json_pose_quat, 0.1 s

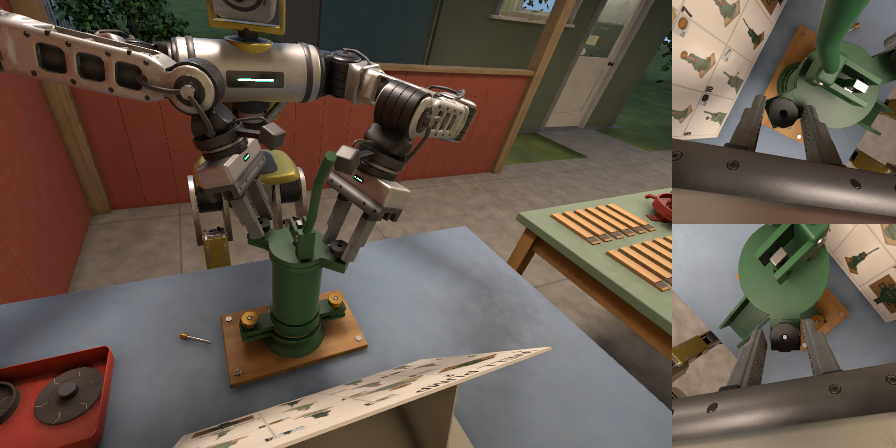R 419 -57 255, 18 32 -93, 86 -51 0, 38. L 504 45 254, 11 -35 -93, -96 -27 -1, 38. Base. Camera 846 -137 570, -73 36 -58, 37 92 11
{"right": {"position": [0.419, -0.057, 0.255], "rotation": [0.096, -0.852, -0.487, -0.163], "gripper": 0.038}, "left": {"position": [0.504, 0.045, 0.254], "rotation": [0.111, 0.782, -0.595, 0.153], "gripper": 0.038}, "base": [0.000, 0.000, 0.000]}

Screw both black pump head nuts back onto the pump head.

{"right": {"position": [0.419, -0.058, 0.255], "rotation": [0.128, -0.730, -0.657, -0.139]}, "left": {"position": [0.504, 0.044, 0.254], "rotation": [0.080, 0.890, -0.414, 0.172]}}
